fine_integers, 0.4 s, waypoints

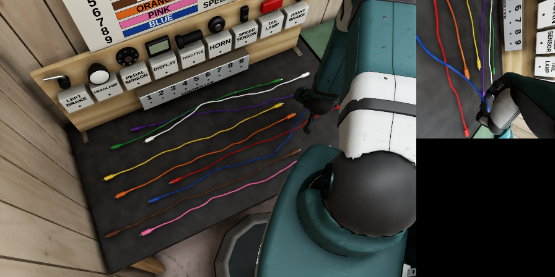R 116 -464 82, -49 -39 -78, 82 -50 -26, 1, tips 18 35 106, 19 57 108, 6 45 63. Base. Camera 188 181 990, 21 -39 -90, -92 -39 -4
11632,-46405,8242,24632,15207,-10015,125,1798,3470,10609,1916,5735,10798,638,4457,6274,0,0,0

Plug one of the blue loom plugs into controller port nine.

16581,-46957,9130,21862,18810,-11051,0,1897,4286,10142,2031,4946,10318,640,4466,6276,8,0,0
